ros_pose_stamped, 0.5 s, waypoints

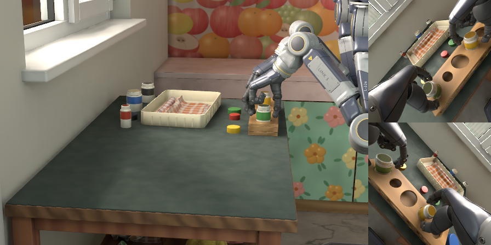R 359 -25 843, 0 -1 -100, 97 25 0, 50, tips 15 14 125, 24 79 126, 6 79 125, -10 41 66, -21 39 59. L 363 166 842, 0 0 -100, -94 34 0, 54, tips 15 -12 125, 24 -81 126, 6 -81 125, -10 -40 66, -21 -39 60. Base. Camera 368 1914 1278, 12 -96 -26, -99 -13 0
right_pose: {position: {x: 0.3591, y: -0.0250, z: 0.8430}, orientation: {x: 0.614, y: 0.789, z: -0.002, w: 0.004}}
right_gripper: {position: 0.0501}
right_thumb: {thumb_x: 0.0151, thumb_y: 0.0141, thumb_z: 0.1248}
right_index: {index_x: 0.0240, index_y: 0.0792, index_z: 0.1257}
right_middle: {middle_x: 0.0059, middle_y: 0.0792, middle_z: 0.1251}
right_ring: {ring_x: -0.0099, ring_y: 0.0405, ring_z: 0.0662}
right_little: {little_x: -0.0210, little_y: 0.0395, little_z: 0.0594}
left_pose: {position: {x: 0.3626, y: 0.1659, z: 0.8418}, orientation: {x: 0.573, y: -0.820, z: 0.000, w: 0.002}}
left_gripper: {position: 0.0544}
left_thumb: {thumb_x: 0.0151, thumb_y: -0.0118, thumb_z: 0.1248}
left_index: {index_x: 0.0240, index_y: -0.0810, index_z: 0.1257}
left_middle: {middle_x: 0.0061, middle_y: -0.0813, middle_z: 0.1254}
left_ring: {ring_x: -0.0095, ring_y: -0.0403, ring_z: 0.0657}
left_little: {little_x: -0.0213, little_y: -0.0392, little_z: 0.0597}
base: {forward: 0.0000, left: 0.0000, turn_left: 0.000}

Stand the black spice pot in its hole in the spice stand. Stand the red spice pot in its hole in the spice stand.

right_pose: {position: {x: 0.3651, y: -0.0260, z: 0.8950}, orientation: {x: 0.614, y: 0.789, z: -0.002, w: 0.005}}
right_gripper: {position: 0.0505}
right_thumb: {thumb_x: 0.0149, thumb_y: 0.0142, thumb_z: 0.1248}
right_index: {index_x: 0.0240, index_y: 0.0793, index_z: 0.1256}
right_middle: {middle_x: 0.0059, middle_y: 0.0786, middle_z: 0.1250}
right_little: {little_x: -0.0215, little_y: 0.0394, little_z: 0.0589}
left_pose: {position: {x: 0.3686, y: 0.1648, z: 0.8957}, orientation: {x: 0.573, y: -0.820, z: -0.001, w: 0.002}}
left_gripper: {position: 0.0546}
left_thumb: {thumb_x: 0.0145, thumb_y: -0.0115, thumb_z: 0.1248}
left_index: {index_x: 0.0240, index_y: -0.0812, index_z: 0.1257}
left_ring: {ring_x: -0.0095, ring_y: -0.0403, ring_z: 0.0658}
left_little: {little_x: -0.0212, little_y: -0.0392, little_z: 0.0598}
base: {forward: 0.0000, left: 0.0002, turn_left: 0.000}
